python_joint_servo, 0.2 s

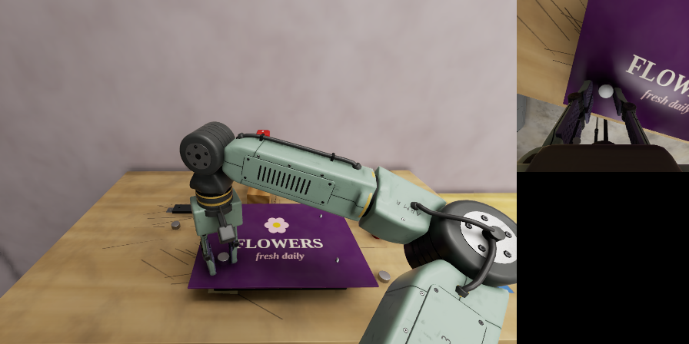R joints 53 107 -68 120 116 -100 52, 594 69 87, 0 -1 -100, 35 -94 0, 34. Torso joints 581. Base. Camera 247 -2 478, 88 -1 -48, -1 -100 0
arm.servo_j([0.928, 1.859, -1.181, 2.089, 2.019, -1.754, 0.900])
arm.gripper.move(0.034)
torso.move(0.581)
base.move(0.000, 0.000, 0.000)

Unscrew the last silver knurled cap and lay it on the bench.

arm.servo_j([0.880, 1.869, -1.221, 2.014, 1.996, -1.742, 0.862])
arm.gripper.move(0.033)
